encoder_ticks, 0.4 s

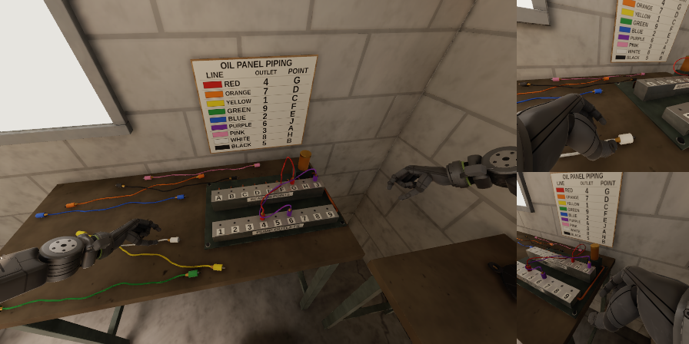R joints 70 82 -74 86 129 -59 -12, 490 -388 178, -18 55 -82, 96 26 -4, 17, tips 13 19 105, 13 60 105, 5 36 62, -8 34 55, -18 33 50. L joints 50 90 -88 115 154 -2 -25, 428 313 47, 12 -68 -72, -98 -18 0, 17, tips 13 -19 104, 13 -60 106, 5 -37 63, -8 -33 56, -18 -33 50. Torso joints 745. Base. Head 0 42. Camera 136 0 572, 74 0 -67, 0 -100 0
2844,2984,1211,3031,3514,1377,1913,17,13,19,105,13,60,105,5,36,62,-8,34,55,-18,33,50,2614,3077,1044,3352,3796,2023,1761,17,13,-19,104,13,-60,106,5,-37,63,-8,-33,56,-18,-33,50,745,0,0,2048,2049,2526

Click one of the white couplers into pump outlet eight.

2844,2983,1211,3030,3513,1376,1913,16,13,19,105,13,60,105,5,36,62,-8,34,55,-18,33,50,2585,3011,1067,3297,3812,1967,1690,12,13,-20,104,13,-57,105,5,-37,63,-8,-34,56,-17,-33,50,745,0,0,2048,2048,2526
